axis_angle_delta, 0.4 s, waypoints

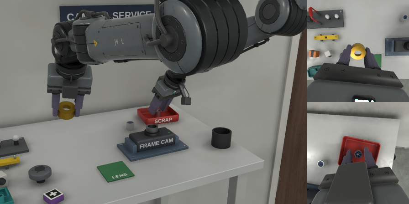R 555 -101 837, 50 14 -85, 28 -96 0, 38. L 353 258 957, 44 2 -90, -20 -97 -11, 41. Base. Camera -474 452 1270, 84 -44 -33, -46 -89 2

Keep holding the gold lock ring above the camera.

right position: -1.3 2.6 4.5; rotation: 0.00 -0.03 1.00 3.0; gripper: 4.6
left position: 0.0 0.0 0.0; gripper: 3.1
